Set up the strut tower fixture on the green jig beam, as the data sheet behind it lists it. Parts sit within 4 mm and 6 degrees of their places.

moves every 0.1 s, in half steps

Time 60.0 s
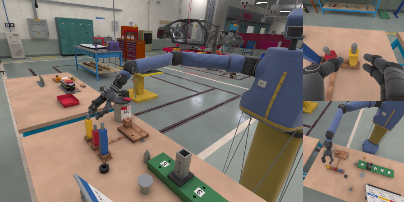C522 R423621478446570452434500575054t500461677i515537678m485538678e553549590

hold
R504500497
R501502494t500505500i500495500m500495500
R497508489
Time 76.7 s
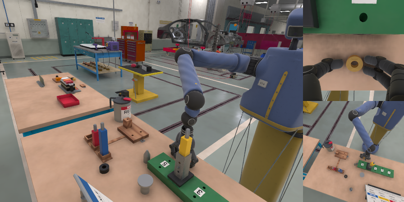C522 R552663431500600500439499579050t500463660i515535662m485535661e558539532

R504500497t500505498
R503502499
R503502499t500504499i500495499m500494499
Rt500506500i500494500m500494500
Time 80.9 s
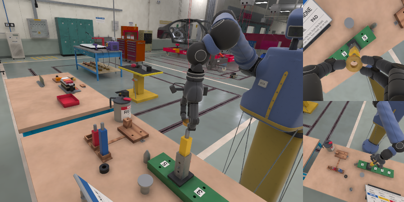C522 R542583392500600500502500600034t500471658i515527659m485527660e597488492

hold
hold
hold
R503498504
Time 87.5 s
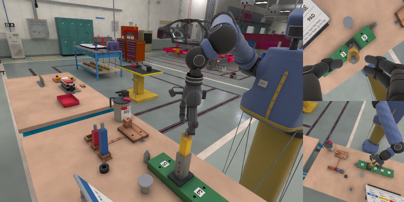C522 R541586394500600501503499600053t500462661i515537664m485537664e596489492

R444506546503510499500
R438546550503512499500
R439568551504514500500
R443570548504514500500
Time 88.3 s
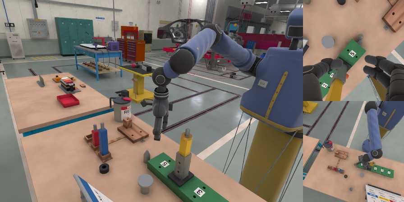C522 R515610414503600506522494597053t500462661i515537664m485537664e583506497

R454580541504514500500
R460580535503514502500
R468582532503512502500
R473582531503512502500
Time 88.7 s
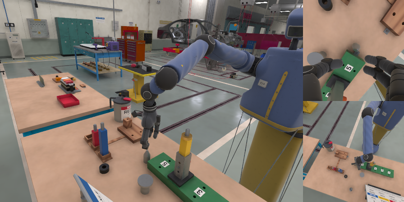C522 R506626421504600508531492595053t500462661i515537664m485537664e577519498

R485574523503512502500
R494558515502508501500
R501544507502506501500
R503528504502504501500
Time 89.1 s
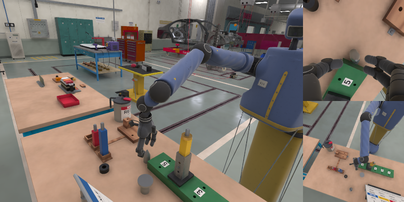C522 R502643426505599509539489592053t500462661i515537664m485537664e575529497

R503512502
hold
R506498501
hold
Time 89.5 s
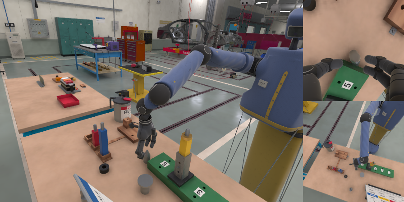C522 R502645426504599510539489591053t500462661i515537664m485537664e575531497

R504500500t500505498i500496496m500496496
R505512503t500506498i500495496m500495496
R507528504t500505498
R508544507t500501499i500496499m500497499
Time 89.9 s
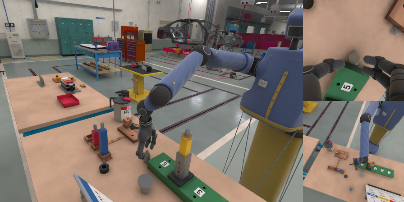C522 R502648427504599510539489591043t500467659i515533661m485533660e574532498

R507552508i500494499m500495499
R506542506m500495500
R507530504t500506500i500495500m500495500
R506512501t500506500i500495500m500495500
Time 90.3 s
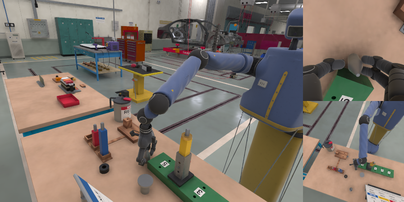C522 R503658428504599510539489591037t500468659i515527660m485528660e573538499

Ri500495500m500495500
Rt500503500i500495500m500495500
Rt500499500i500495500m500499500
Rt500500499i500499499m500499499
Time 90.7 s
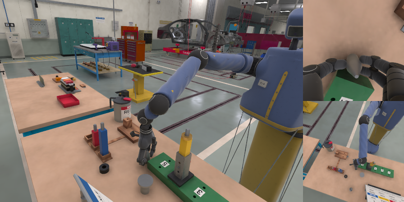C522 R503658428504599510539489591029t500472659i515523660m485524660e572538499

Rt500504497i500497498m500496498
Rt500509496i500495497m500493497
Rt500506497i500496498m500495498
Rt500507497i500494498m500494498
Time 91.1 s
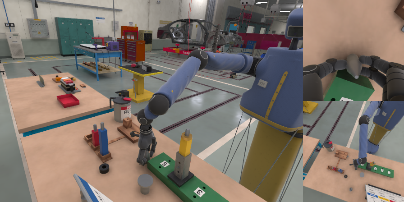C522 R503658428504599510539489591026t500473658i515522659m485523660e572538499

Rm500493498
Rt500508497
Ri500494498
R503494502
R503482502m500493497
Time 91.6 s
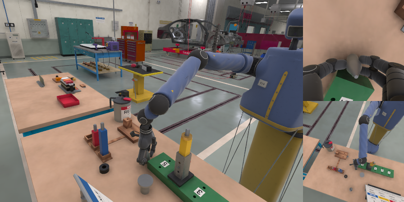C522 R503658428504599510539489591026t500474658i515521660m485522660e572538499

R504464500t500509496i500493497
R508442498499496502500m500492497
R513426493498490503500t500510496i500492497
R519410490498480503500
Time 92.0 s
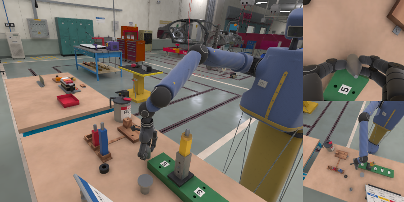C522 R504647427502600509536491593026t500474658i515521660m485522660e572528502

R525402484497472505500
R531396478496468507500t500510495
R534398476497466505500
R536400472497466505500
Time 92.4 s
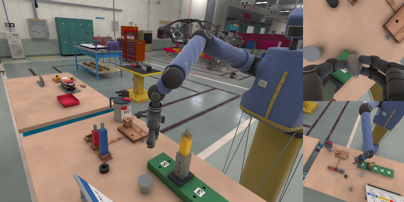C522 R509626423496600506514494599026t500474659i515521660m485522660e576509506

R540400470500468504500
R542400466500468504500
R544402463501466503500
R546404464503466502500
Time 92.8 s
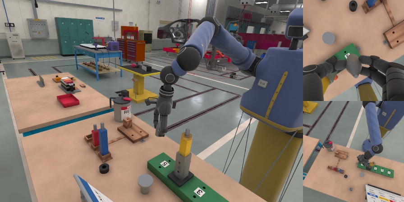C522 R517605415491599504488495599026t500474659i515521660m485522660e584493506

R547406462503468502500e537468471
R549408461504468500500e538476466
R549412461505468498500e552472453
R552414456506466497500e567470442
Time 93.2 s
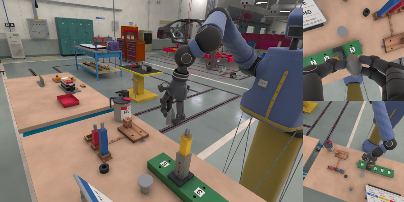C522 R528585407489599505464491593026t500474659i515521660m485522660e594483500

R557420452506466497500
R562432448506468497500
R563454449507470495500
R550494460507474495500
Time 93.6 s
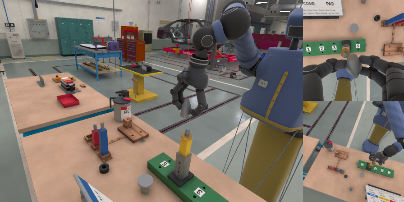C522 R540571396490599507441488580026t500474659i515521660m485522660e609477488

R530534476505478496500
R512542491502484497500
R504530500501490498500
R503512504
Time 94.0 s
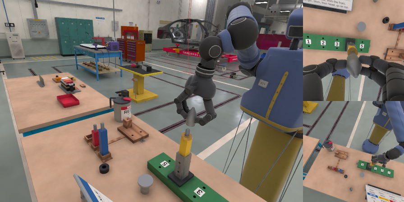C522 R544578392491599509431487571026t500474659i515521660m485522660e611480484

hold
hold
hold
hold
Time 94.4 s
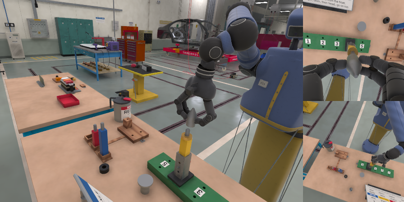C522 R544579392491599509431488571026t500474659i515521660m485522660e610480484

R500502504
R499506506497500501500
R500506509496500500500
R499504511496500500500
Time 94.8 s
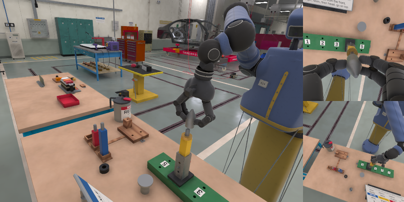C522 R544580393491599507431489572026t500474659i515521660m485522660e608479487

R500504509496500500500
R499504506496500500500
R500506504
R503508502
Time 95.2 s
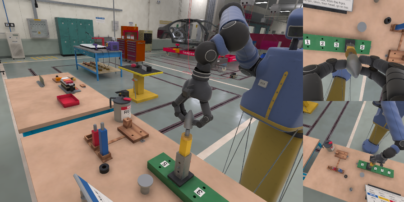C522 R543582395491600505431491572026t500474659i515521660m485522660e604479491

R504506500e488520498
R503506499e486524497
R502508501e488524493
R504496500500500500500e500510491
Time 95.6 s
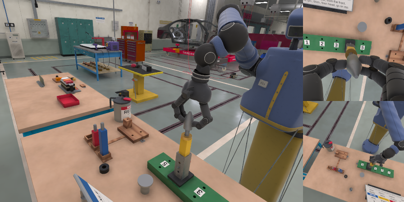C522 R543584395491600504431491572025t500474658i515521660m485522660e602481492

Re506506490
hold
hold
hold
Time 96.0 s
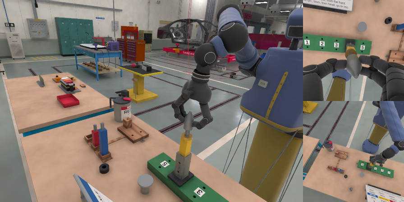C522 R543584395491600504431491572025t500474658i515521660m485522660e602481492

hold
R503488502
R503480502
R504482500
hold
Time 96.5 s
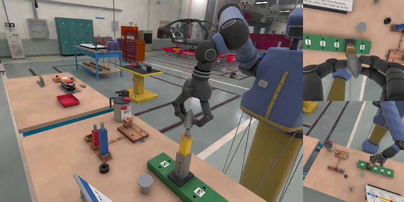C522 R543581395491600504431491572025t500474658i515521660m485522660e603480492

hold
hold
R501498498
R500500496504500500500
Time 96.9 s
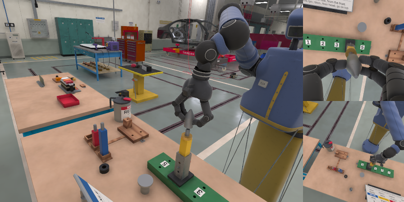C522 R543581394491600504431491572025t500474658i515521660m485522660e603480491

R500502491507500499500
R504502489505500498500
R504504493
R503506499
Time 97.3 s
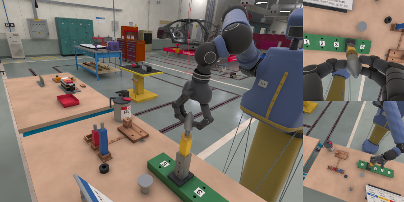C522 R543583392492599508431489571025t500474658i515521660m485522660e607483485

R503506504
R503506504
R503506504
R503508502
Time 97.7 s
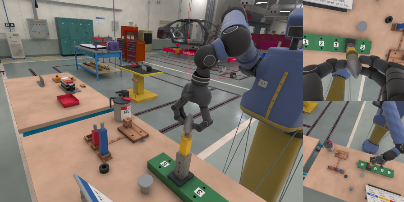C522 R542585393492599508431489571025t500474658i515521660m485522660e606484485

R503508502
R503508502
R503508502
R503508502
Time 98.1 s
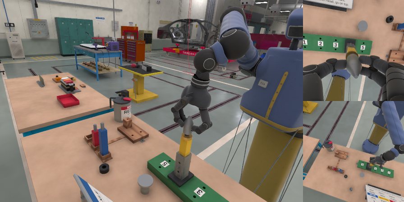C522 R542588393492599508431489571025t500474658i515521660m485522660e605485486

R503508502
R503508502t500510496i500491495m500491496
R502508501
R502506501
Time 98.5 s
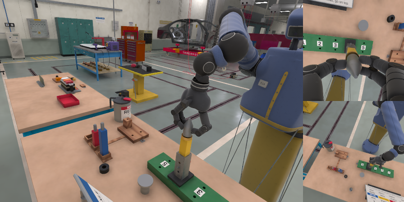C522 R542590393492599508431489571025t500474659i515521660m485522660e604486486

R503506502
R503496502
hold
hold
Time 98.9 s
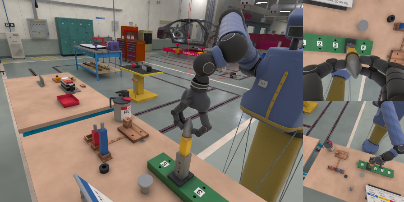C522 R542591393492599508431489571025t500474659i515521660m485522660e603486486

hold
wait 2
Rt500507497i500494497m500494498
Rt500502499i500498499m500498499
Rt500499500i500501500m500501500
